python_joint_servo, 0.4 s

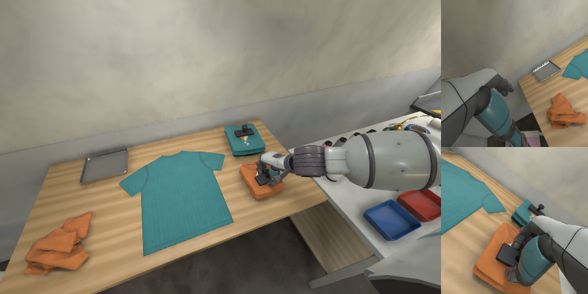R joints 77 84 -87 133 27 -52 71, 512 -351 79, 0 -1 -100, 100 3 0, 47, tips 22 27 153, 30 94 155, 6 95 155. L joints 15 62 48 126 74 -102 14, 466 555 414, 0 0 -100, -100 0 0, 119, tips 21 13 152, 30 -130 154, 6 -130 154. Torso joints 487. Base. Head -20 45. Camera 188 -28 674, 66 -24 -71, -34 -94 0
right.servo_j([1.344, 1.469, -1.515, 2.327, 0.477, -0.906, 1.234])
right.gripper.move(0.047)
right.move_thumb(0.022, 0.027, 0.153)
right.move_index(0.030, 0.094, 0.155)
right.move_middle(0.006, 0.095, 0.155)
left.servo_j([0.263, 1.085, 0.842, 2.195, 1.298, -1.780, 0.243])
left.gripper.move(0.119)
left.move_thumb(0.021, 0.013, 0.152)
left.move_index(0.030, -0.130, 0.154)
left.move_middle(0.006, -0.130, 0.154)
torso.move(0.487)
base.move(0.000, 0.000, 0.000)
head.move(-0.349, 0.786)

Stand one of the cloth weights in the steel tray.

right.servo_j([1.344, 1.469, -1.514, 2.327, 0.478, -0.906, 1.234])
right.gripper.move(0.024)
right.move_thumb(0.023, 0.059, 0.145)
right.move_index(0.030, 0.074, 0.151)
right.move_middle(0.006, 0.084, 0.152)
